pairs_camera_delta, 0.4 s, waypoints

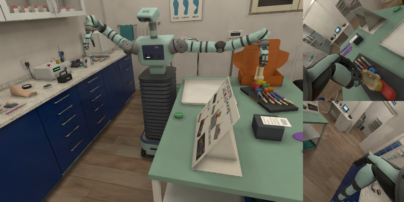R -458 -407 1388, 8 90 43, -27 44 -86, 81, tips 13 -10 103, 18 89 104, 3 90 105. L 753 -255 1255, 8 90 43, 14 -43 89, 23, tips 15 -21 104, 18 -56 105, 3 -57 105. Base. Camera 600, -8 -90 -44

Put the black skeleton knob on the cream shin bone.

R: position x=+1 y=+0 z=-1 rotation rx=+0.0 ry=+0.0 rz=+0.0 thumb thumb_x=+0 thumb_y=+0 thumb_z=+0 | L: position x=+1 y=+2 z=-1 rotation rx=+0.1 ry=-0.2 rz=+0.1 grip=+6 thumb thumb_x=+0 thumb_y=+3 thumb_z=+0 index index_x=+0 index_y=-2 index_z=+0 middle middle_x=+0 middle_y=-3 middle_z=+0 | base forward=+0 left=+0 turn_left=+0.0
